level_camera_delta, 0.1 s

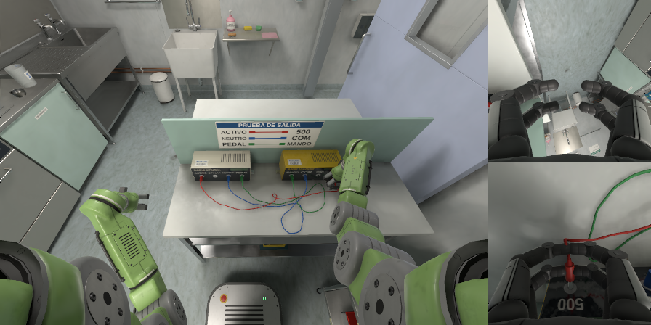R 429 767 451, 0 100 -2, -100 0 0, 0, tips 19 -4 127, 18 5 128, -18 11 128, -18 -12 128. L -433 645 320, -31 82 48, -95 -31 -8, 30, tips 18 23 131, 18 -23 130, -18 -23 131, -18 23 131. Base. Head 0 52. Camera 805, 0 79 61, 100 0 0

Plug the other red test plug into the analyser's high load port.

R500500509500500500501t500520484i500469471m500468474r500532475 L500500500500500500501t500500500i500501500m500500500r500500500 B500500500
